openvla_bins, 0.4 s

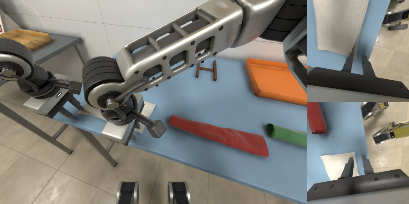R -58 87 350, 5 54 84, -31 81 -50, 26. L -261 34 398, 5 54 84, -32 80 -50, 26. Base. Head 0 49. Camera 341, 0 -66 -75

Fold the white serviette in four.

124 131 115 109 123 132 61 125 131 116 107 122 133 61 128 128 128 128 128
